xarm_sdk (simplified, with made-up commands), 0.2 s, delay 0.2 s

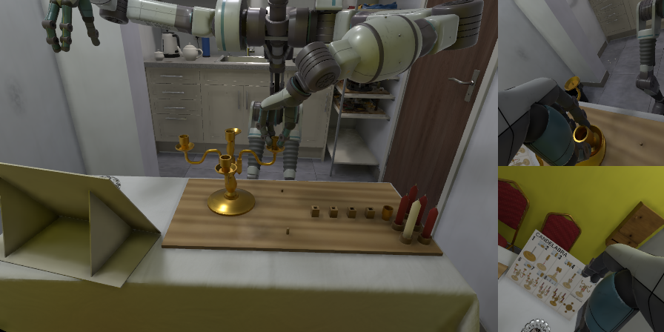R 605 -510 484, 0 0 -100, 100 0 0, 119, tips 21 -14 152, 30 130 154, 6 130 155. L 606 49 235, 1 -3 -100, 57 82 -2, 14, tips 22 -41 152, 35 -80 155, 8 -70 153. Base. Camera 1419 96 565, -88 -14 -46, -16 99 1
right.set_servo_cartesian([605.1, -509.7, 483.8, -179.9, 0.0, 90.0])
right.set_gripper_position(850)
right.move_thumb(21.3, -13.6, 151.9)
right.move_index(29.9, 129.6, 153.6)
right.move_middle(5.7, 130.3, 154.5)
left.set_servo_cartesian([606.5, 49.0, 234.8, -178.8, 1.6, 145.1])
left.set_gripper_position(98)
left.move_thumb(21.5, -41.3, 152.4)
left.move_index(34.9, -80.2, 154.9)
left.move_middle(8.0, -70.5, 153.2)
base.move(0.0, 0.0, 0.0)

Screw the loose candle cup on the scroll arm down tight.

right.set_servo_cartesian([604.6, -509.2, 484.2, -179.9, 0.0, 90.0])
right.move_index(30.0, 129.5, 153.6)
right.move_middle(5.7, 130.2, 154.5)
left.set_servo_cartesian([605.5, 49.8, 234.7, -178.9, 1.6, 144.9])
left.set_gripper_position(114)
left.move_thumb(21.5, -40.3, 152.4)
left.move_index(35.1, -80.9, 154.9)
left.move_middle(8.0, -71.5, 153.2)
base.move(0.0, -0.1, 0.0)
